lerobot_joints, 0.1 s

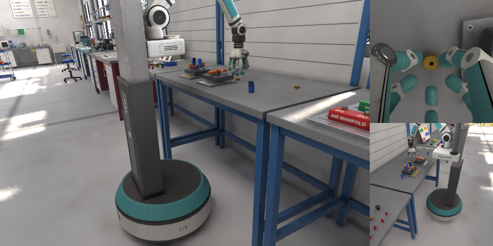R joints 3 40 109 1 31 -124, 557 -27 870, 0 0 -100, -50 87 1, 41, tips 0 -31 147, 26 -8 147, 16 22 146, -16 22 147, -26 -9 147. Torso joints 741. Base. Camera -394 -1323 1150, 37 86 -35, 91 -42 -6
{"j1.pos": 3.4, "j2.pos": 40.4, "j3.pos": 109.1, "j4.pos": 0.6, "j5.pos": 30.7, "j6.pos": -123.6, "grip.pos": 26, "thumb_x.pos": 0.0, "thumb_y.pos": -31.1, "thumb_z.pos": 146.6, "index_x.pos": 25.7, "index_y.pos": -8.4, "index_z.pos": 146.6, "middle_x.pos": 16.2, "middle_y.pos": 22.2, "middle_z.pos": 146.5, "ring_x.pos": -16.2, "ring_y.pos": 22.1, "ring_z.pos": 146.5, "little_x.pos": -26.1, "little_y.pos": -8.5, "little_z.pos": 146.7, "t1.pos": 740.5, "forward.pos": 0.0, "left.pos": 0.0, "turn_left.pos": 0.0}

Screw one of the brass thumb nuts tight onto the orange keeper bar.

{"j1.pos": 3.4, "j2.pos": 41.4, "j3.pos": 108.8, "j4.pos": 0.6, "j5.pos": 29.9, "j6.pos": -123.7, "grip.pos": 24, "thumb_x.pos": 0.0, "thumb_y.pos": -29.1, "thumb_z.pos": 146.6, "index_x.pos": 26.7, "index_y.pos": -8.4, "index_z.pos": 146.6, "middle_x.pos": 17.2, "middle_y.pos": 23.2, "middle_z.pos": 146.5, "ring_x.pos": -17.2, "ring_y.pos": 23.1, "ring_z.pos": 146.5, "little_x.pos": -27.1, "little_y.pos": -8.6, "little_z.pos": 146.7, "t1.pos": 740.5, "forward.pos": 0.1, "left.pos": 0.0, "turn_left.pos": 0.0}
